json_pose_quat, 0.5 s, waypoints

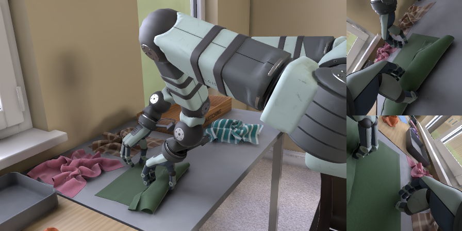R 645 -16 757, 2 -1 -100, 49 87 0, 16, tips 12 24 104, 18 53 105, 3 54 105, -11 54 102. L 500 45 755, 1 1 -100, -100 -2 -1, 46, tips 13 -9 105, 18 -68 105, 4 -67 106, -10 -64 102. Base. Camera 13 657 1223, 55 -77 -33, -82 -57 -4
{"right": {"position": [0.645, -0.016, 0.757], "rotation": [0.009, 0.253, 0.967, 0.000], "gripper": 0.016, "thumb": [0.012, 0.024, 0.104], "index": [0.018, 0.053, 0.105], "middle": [0.003, 0.054, 0.105], "ring": [-0.011, 0.054, 0.102]}, "left": {"position": [0.500, 0.045, 0.755], "rotation": [0.006, -0.715, 0.699, 0.000], "gripper": 0.046, "thumb": [0.013, -0.009, 0.105], "index": [0.018, -0.068, 0.105], "middle": [0.004, -0.067, 0.106], "ring": [-0.010, -0.064, 0.102]}, "base": [0.000, 0.000, 0.000]}

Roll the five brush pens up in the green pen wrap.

{"right": {"position": [0.638, -0.041, 0.779], "rotation": [0.009, 0.253, 0.968, 0.001], "gripper": 0.028, "thumb": [0.012, 0.018, 0.104], "index": [0.018, 0.061, 0.106], "middle": [0.003, 0.061, 0.105], "ring": [-0.011, 0.061, 0.102]}, "left": {"position": [0.500, 0.046, 0.755], "rotation": [0.005, -0.726, 0.687, 0.001], "gripper": 0.028, "thumb": [0.013, -0.021, 0.104], "index": [0.018, -0.062, 0.105], "middle": [0.004, -0.063, 0.105], "ring": [-0.010, -0.062, 0.102]}}
